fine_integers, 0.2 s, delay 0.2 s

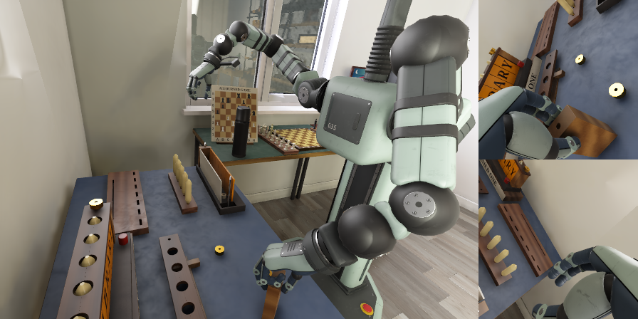R 473 -348 299, 0 0 -100, 96 27 0, 33, tips 13 16 105, 20 62 106, 6 62 105, -8 33 56. L 503 270 84, 1 0 -100, -66 75 -1, 20, tips 14 -25 105, 18 -58 106, 3 -57 106, -8 -34 56. Base. Camera 729 503 463, -42 -81 -41, -90 42 10
47294,-34839,29900,-18974,-24963,-18,3327,1264,1626,10466,2015,6178,10550,553,6247,10535,-809,3345,5590,50302,27040,8357,-10982,29306,-21,1976,1389,-2531,10506,1837,-5794,10625,291,-5741,10648,-844,-3364,5561,0,0,0

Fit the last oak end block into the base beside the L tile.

47294,-34851,29894,-18974,-24963,-14,3313,1281,1590,10434,1969,6196,10554,509,6251,10534,-811,3346,5616,50300,27037,8364,-10982,29304,-20,347,1291,-3179,10401,1742,-5195,10521,381,-5320,10548,-844,-3339,5579,14,-20,3
